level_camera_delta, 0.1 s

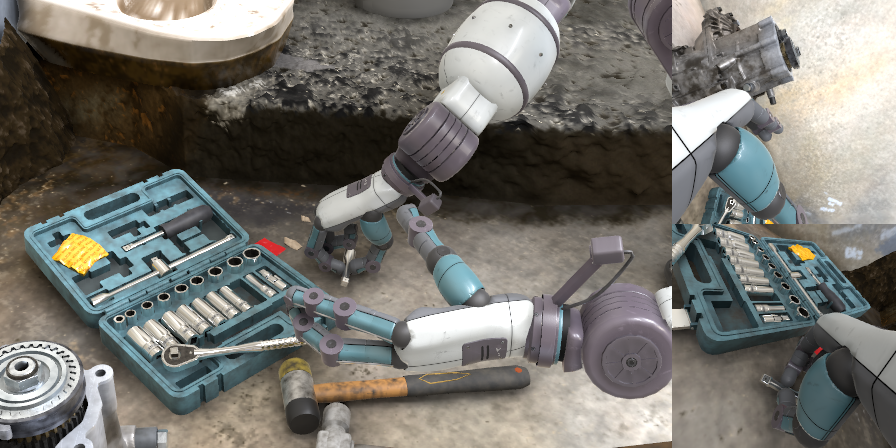R 41 849 1073, 1 100 0, -99 1 15, 0, tips 24 44 133, 28 68 135, 9 56 79. L 38 533 687, -69 -13 72, 72 -25 65, 119, tips 21 13 152, 30 -130 154, 6 -130 154. Camera 856, 2 58 81, 100 -3 0

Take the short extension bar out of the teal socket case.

R499502501500500500500t501504499i501495497m500500500 L500500500
